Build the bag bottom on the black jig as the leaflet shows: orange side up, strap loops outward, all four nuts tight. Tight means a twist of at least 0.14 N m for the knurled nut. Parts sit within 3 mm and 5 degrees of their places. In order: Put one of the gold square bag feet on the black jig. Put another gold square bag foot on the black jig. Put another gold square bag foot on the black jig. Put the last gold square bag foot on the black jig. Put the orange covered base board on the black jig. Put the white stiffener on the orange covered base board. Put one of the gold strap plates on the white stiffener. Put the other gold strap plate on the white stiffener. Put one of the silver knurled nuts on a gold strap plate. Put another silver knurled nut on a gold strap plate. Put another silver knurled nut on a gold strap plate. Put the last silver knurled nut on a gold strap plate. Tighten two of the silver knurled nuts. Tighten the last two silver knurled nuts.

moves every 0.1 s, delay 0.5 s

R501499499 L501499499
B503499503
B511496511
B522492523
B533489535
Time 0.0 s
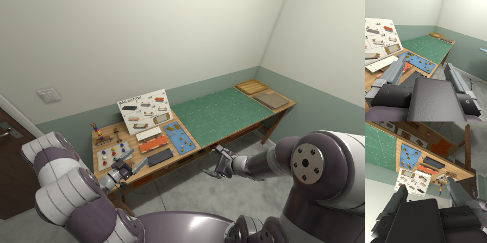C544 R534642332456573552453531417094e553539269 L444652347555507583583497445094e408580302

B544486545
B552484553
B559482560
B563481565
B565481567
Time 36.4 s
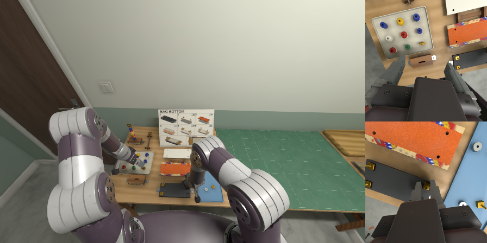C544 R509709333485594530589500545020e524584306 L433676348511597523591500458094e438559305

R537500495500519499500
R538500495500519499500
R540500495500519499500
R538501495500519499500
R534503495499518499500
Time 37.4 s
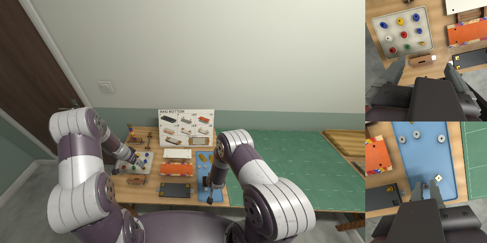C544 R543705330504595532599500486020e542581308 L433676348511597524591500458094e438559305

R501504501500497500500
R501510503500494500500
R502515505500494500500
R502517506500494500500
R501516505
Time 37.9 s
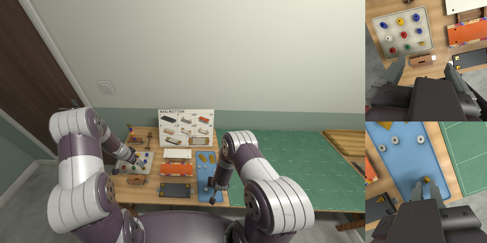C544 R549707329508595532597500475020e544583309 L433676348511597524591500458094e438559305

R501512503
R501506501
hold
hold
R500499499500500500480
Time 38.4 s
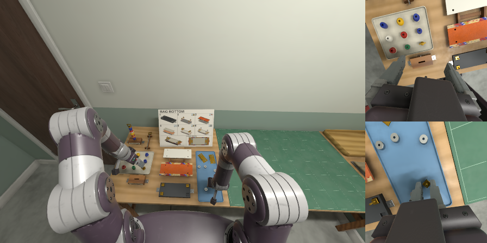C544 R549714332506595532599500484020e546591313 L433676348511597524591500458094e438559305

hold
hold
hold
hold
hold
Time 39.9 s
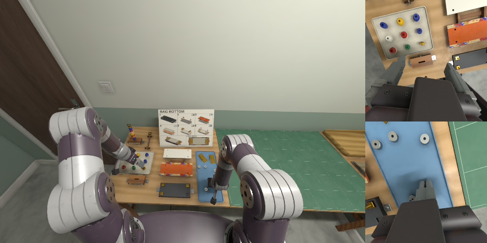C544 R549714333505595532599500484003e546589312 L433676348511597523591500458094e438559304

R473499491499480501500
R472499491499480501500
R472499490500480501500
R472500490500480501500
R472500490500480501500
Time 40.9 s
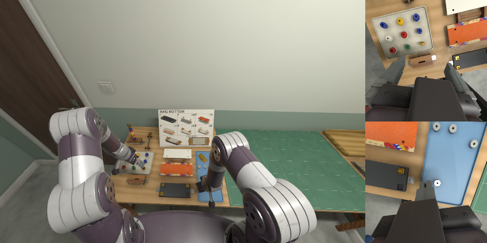C544 R526705326488595530592500539003e534581305 L433676348511597524591500458094e438559305

R483507493500485500500
R489512496500490500500
R494514497
R497509498
hold
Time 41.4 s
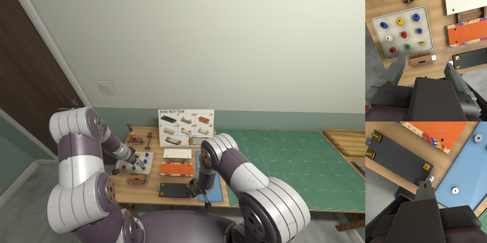C544 R512706321478595524573500568003e526582303 L433676348511597523591500458094e438559305

hold
hold
R501500499
hold
R501501499
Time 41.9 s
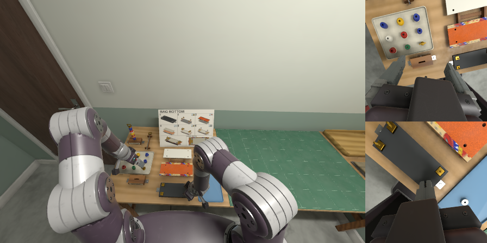C544 R507711320476595521565500576003e523587304 L433676348511597523591500458094e438559305

R501502499500501501500
R501504499500502501500
R501505499
R501505499
R501504499
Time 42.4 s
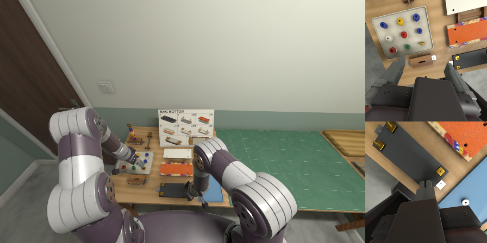C544 R507712320476595521565500576003e523588304 L433676348511597523591500458094e438559305

R501504499
R501505499
hold
hold
hold
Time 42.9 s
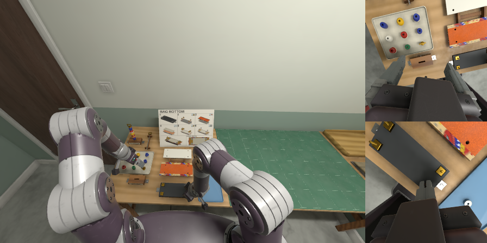C544 R507714320475595521566500575003e523590305 L433676348511597524591500458094e438559305

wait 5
R501499499500500500540 L503501500500503500466
R501499499500500500540 L507504501500506501500
R500499500500500500540 L511509503499511502500
R500498500 L514512505499515502500
R501492499 L516514506499517502500
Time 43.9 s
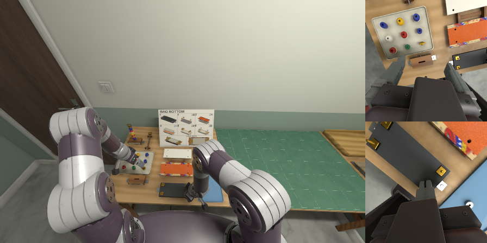C544 R507716320475594522566500575003e523592306 L433676348511597523591500458094e438559305

R501484499501500499500 L518515506499518502500
R503477504501498496500 L518515506499519502500
R506474510502496493500 L518515506499519502500
R509481515502493489500 L517515507499518502500
R511491518502490486500 L517515507500518502500
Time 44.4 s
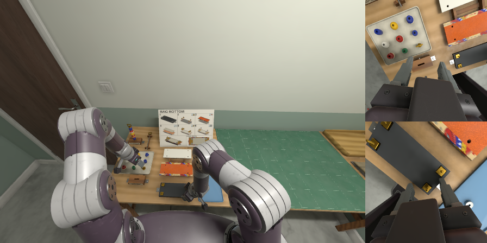C544 R507715320475595521566500575060e523590305 L437681350513597520582501442060e440563310

R512497522501488486500 L517516507500519502500
R512499525499487488500 L517516507499519503500
R513500528497485492500 L517517507499519503500
R513501529494485497500 L516518507499518502500
R511500526493486502500 L514517504499517502500
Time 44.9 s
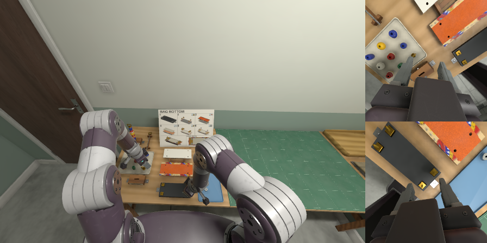C544 R510705325485596523560490579060e524581302 L446690354515598512558502419060e444571318

R510500522493488505500 L511515502499516502500
R510498521494488505500 L508515501500516502500
R512498526495486503500 L505516501500516502500
R512501529496485500500 L503515501499513501500
R512505528497485497500 L501511501499510501500
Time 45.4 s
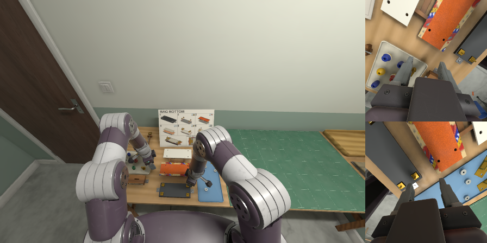C544 R516705338494599515537488592060e529582310 L455699358513599505527501404060e451580325

R510508520499488497500 L500506499500506501500
R506509511500493498500
R503507504
hold
hold
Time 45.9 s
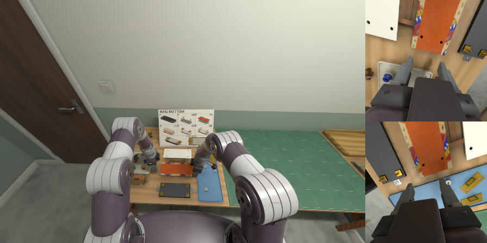C544 R521706352487599502513500599060e537590315 L457708359511599500501500400060e453588329

R500500499 L501500500
R499505499 L501505499
R499510500 L501510498
R498513500501500500500 L501514498
R497515500 L502515499501500499500
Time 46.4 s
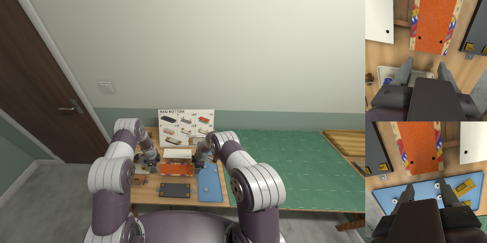C544 R523709357489599500503500600060e537594318 L457709359510599500497500400060e453589329

R497514500 L503514499
R497510499 L503510499
R498505499 L502505498
hold
hold
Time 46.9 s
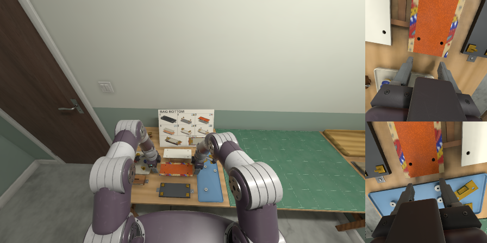C544 R523714357490599501504500600060e536599319 L458714359510599499497500400060e453593330

hold
R500499499 L501499499
R499499499 L502499499
L502499499
R498499499 L502499499
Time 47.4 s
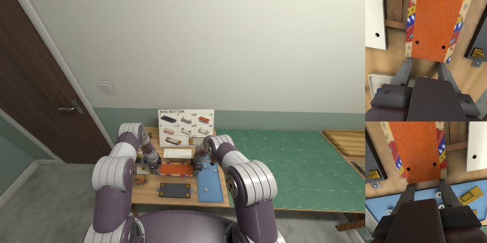C544 R521718357490599501504500600060e536601320 L459718358511599500497500400060e453596331

L502499499
R498499500 L503499499
R498496500 L503496499
R498490500 L502490499
R498484494 L502485494
R498482485 L502483485
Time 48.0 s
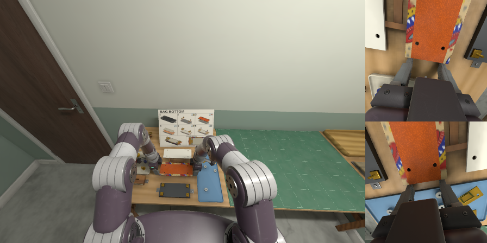C544 R521718357490599501504499600060e535601320 L459717358511599500497500400060e454596331

R497486474 L501486474
R497493465 L501493465
R497499460 L501498460
R497501459 L501500458
R497501460 L500501459
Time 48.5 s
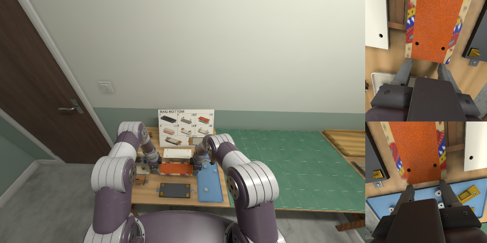C544 R521714355490600501504499600060e535596317 L459713357510599500497501400060e454591328

R497500461 L500501460
R497500466 L501500465
R498500474 L502500473
R498500484 L502500484499500500500
L502500493
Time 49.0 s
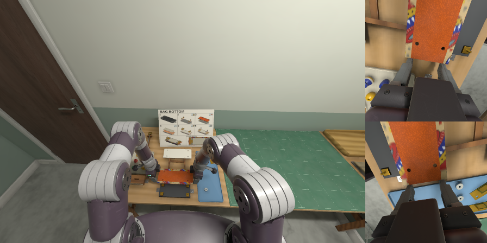C544 R520712338490600501504499600060e534590309 L459711339510599501497501400060e454587319

hold
hold
hold
hold
R499500500 L502500498
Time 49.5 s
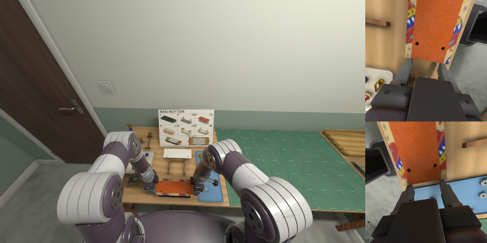C544 R520712325490600501504499600060e533589304 L458712327510599500497501400060e453586312

R498502500 L503502499500499499500
R498504501 L503504499
R498504501500499500500 L502505499
R498504500 L502504499
R498504499 L502504499
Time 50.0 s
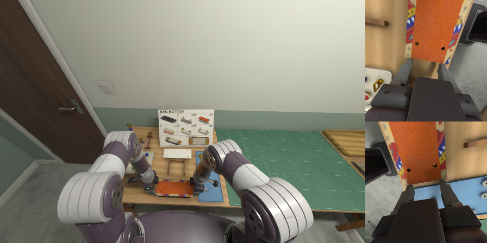C544 R520712325490600501504499600060e533589304 L458712326510600500497500400060e454587312

R499505499 L503505499
R499505500 L503505499
R498505500 L503505499
R498505500 L502505499
R498505500 L502505499
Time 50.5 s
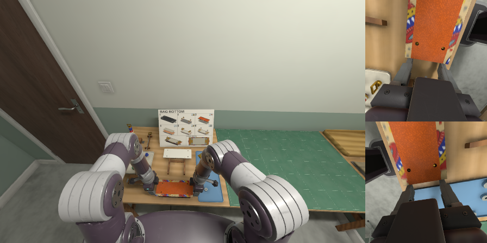C544 R520715325491600501503500600060e532591305 L458714326510599500497500400060e453589312

R498504500 L503504499
R498502500 L503503499
R498502500
R498502500500500501500
hold
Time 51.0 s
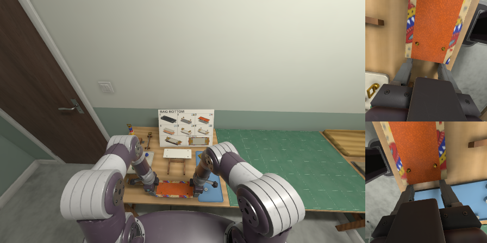C544 R520718325491600501503500600060e532594305 L458717326510599500498500400060e453592312

hold
R503495499500500501462 L498496499500500499534
R507487499 L495489499
R507472500 L496474502
R505461503500501500500 L502464507
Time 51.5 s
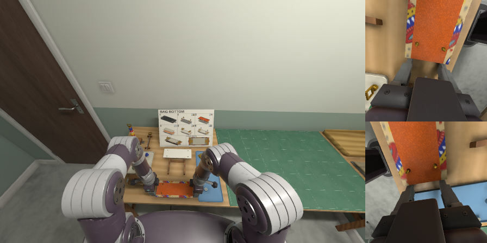C544 R520719325491600501503499600060e533595305 L458718327510599500498500400060e453593312

R506466508501506501500 L511470521500500501500
R509480514502513502500 L519483536499500502500
R511491519501517502500 L524494546499500502500
R512495521501518502500 L525498548500500502500
R513497522502519502500 L524500548500500502500
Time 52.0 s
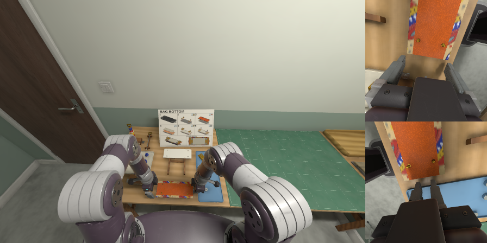C544 R522711326490599501503499600022e536586302 L457711327511599500498501400094e452584311

R513498521503519503500 L524499548501500502500
R513499521503519503500 L524498547501500502500
R513499521503519502500 L524498547501500502500
R513499522503518502500 L524499548501500502500
R513499523503518502500 L524500548501501502500
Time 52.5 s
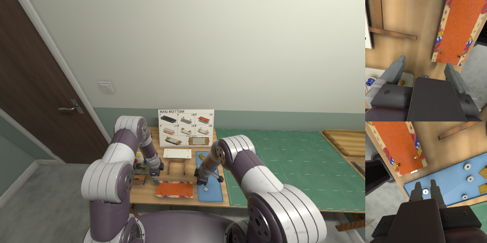C544 R527703334487599506528497596022e541582303 L467705347507600499498499400094e462582326

R513500523503519503500 L523501546
R513499522503519503500 L521502541501500501500
R513498522503519502500 L515505529501500501500
R513499522503518502500 L509508517
R513499522503518503500 L504506507
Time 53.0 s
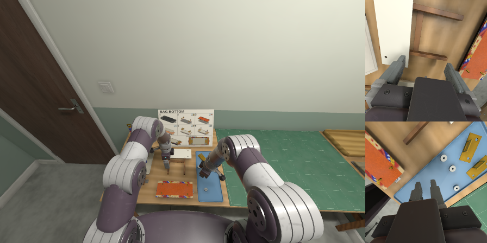C544 R533703346486598516559495580022e545584306 L479705373503600499497499400094e470593333

R513499522503519503500 L501502502
R514498522503519502500
R514499522503519502500
R514501522503519502500
R513503520503518502500
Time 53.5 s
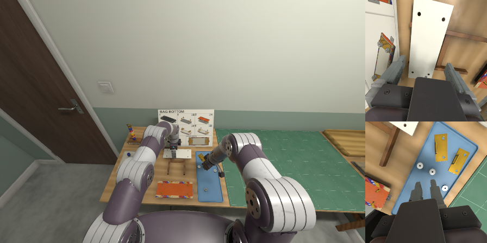C544 R540703358488596525583496556022e549586310 L487708388501600499497499400094e474607335

R510505516502516502500
R507507512502512502500
R505512508501507501500
R503514505
R501509501
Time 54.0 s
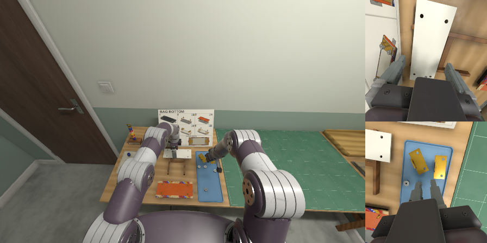C544 R548703371493594532597499524022e551589317 L487708389501600500497500400094e474607335

hold
R499499499501500500500
hold
hold
R500499498
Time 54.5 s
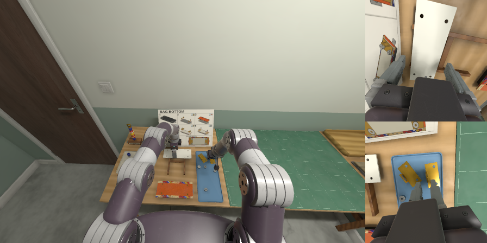C544 R551709376496594534600501509022e552594321 L487708389501600500497500400094e474607335

L500499499
L500502499
R500499499 L499506499500500501500
L498512499
L498515499
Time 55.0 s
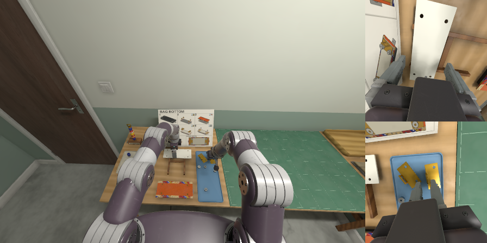C544 R551709376496594535600501509022e552595320 L487708389501600500497500400094e474607335

L498515499
L499511499501500500500
L500507499
hold
hold
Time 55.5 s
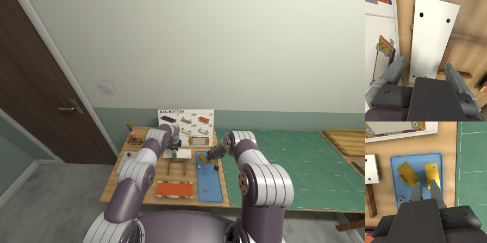C544 R551709376496594535600501509022e552595320 L486713389500600499497499400094e474612336

hold
hold
hold
L499498499
hold
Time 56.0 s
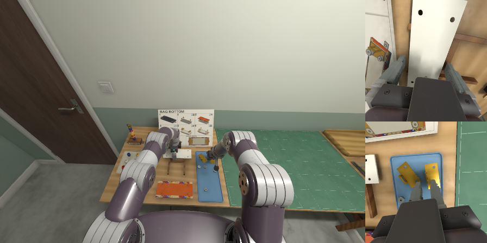C544 R551709376496594535600501509022e552595320 L486716389500600500497500400094e474615336

L499499499
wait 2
L499499499500500500460
L499499498500500500460
L500499498500500500460
L500499499500500500490
L500499499500500500490
L499499499500500500490
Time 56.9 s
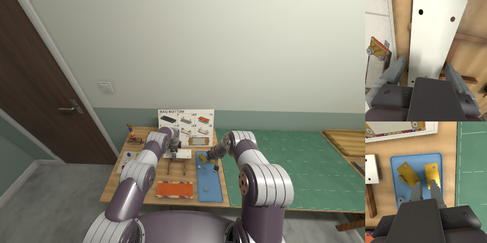C544 R551709376496594535600501509022e552595320 L486716389500600500497500400083e474615336

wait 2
L500497499
L500491499
L500483497
L499479488
L499479477
L498486462
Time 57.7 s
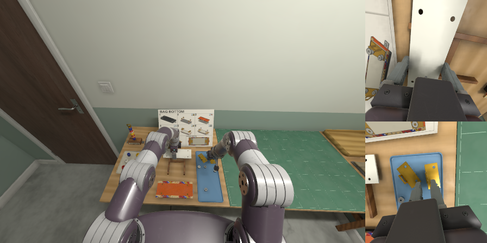C544 R551709376496594535600501509022e552595320 L486716389500600500497500400077e474615336

L498494451
L497499445
L497500444
L497500444
L497500444
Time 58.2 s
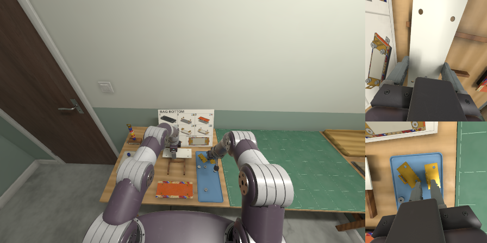C544 R551709376496594535600501509022e552595320 L486708383500600501497501400077e474599333

L497500444
L497500444
L497500447
L498501452
L498504465
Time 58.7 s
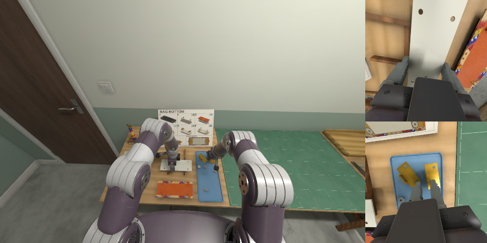C544 R551709376496594535600501509022e552595320 L485708355500600501497501400077e477586326

L498507478
L499505490
hold
L500499499
hold
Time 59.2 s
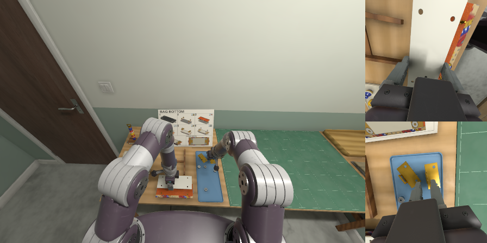C544 R551709376496594535600501509022e552595320 L484709329500600500497500400077e481582320

hold
hold
L500501500500499500500
L500503500
L500504500
